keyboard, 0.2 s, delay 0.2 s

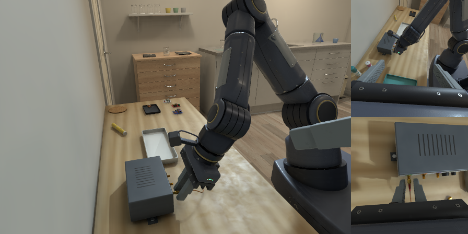R 1 385 434, -46 89 7, -24 -20 95, 17. L 176 99 208, -27 56 79, 92 -8 37, 110. Camera 431, -1 39 92, 100 3 0

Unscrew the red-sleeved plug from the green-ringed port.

R> a1 k13 l4
